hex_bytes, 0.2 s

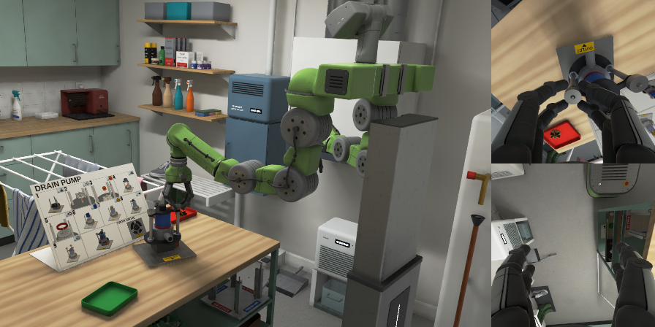R 308 549 1916, 0 100 0, -69 0 -73, 126, tips 18 -74 147, 18 74 147, -18 74 147, -18 -74 147. L -214 578 1506, 0 100 0, -94 0 -33, 14, tips 18 15 146, 18 -15 146, -18 -15 147, -18 15 146. Base. Camera 759, 1 26 96, 100 -5 0

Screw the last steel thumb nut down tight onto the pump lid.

8008008008008008000008008008008008008008008008008008008008008007FD7FC803305E3B800800800800800800800800800800800800800800800
